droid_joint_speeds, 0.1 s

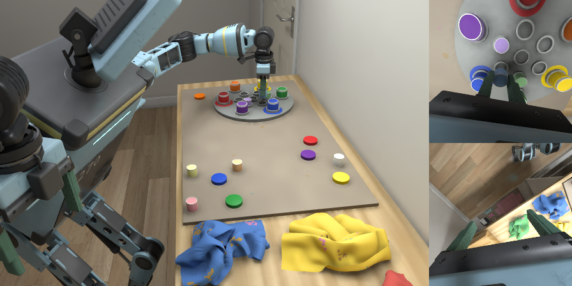R joints 40 119 23 112 130 -104 31, 342 -403 1125, 0 0 -100, 0 100 0, 110. L joints 105 87 -66 83 89 -97 6, 421 637 886, -1 0 -100, -18 98 0, 29. Torso joints 331. Base. Camera 700 -668 1484, -30 79 -53, 95 32 -6

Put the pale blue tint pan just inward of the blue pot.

[0.00, 0.01, 0.00, 0.00, 0.00, 0.00, 0.00, 0.00, -0.03, 0.00, -0.03, -0.02, 0.01, 0.06, -0.02, 1.00, 0.000, 0.000, 0.000, 0.00]
